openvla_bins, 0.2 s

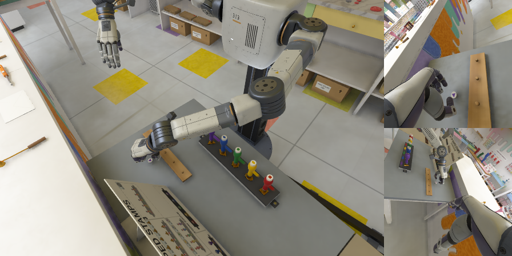R -300 -295 942, 5 63 77, 7 77 -64, 96, tips 15 -12 123, 21 106 124, 4 106 125, -13 107 122, -28 104 102. L -168 113 884, 5 63 77, 96 19 -22, 17, tips 17 -25 106, 17 -69 108, 7 -43 75, -10 -40 66, -21 -39 60. Base. Camera 1638, -5 -63 -77

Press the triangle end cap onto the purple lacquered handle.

128 128 128 128 128 128 255 128 128 128 128 128 128 128 128 128 128 128 128 128 128 128 128 132 133 128 128 128 44 128 128 128 128 128 128 128 128 128 128 128 128 128 128 128 128 128 128
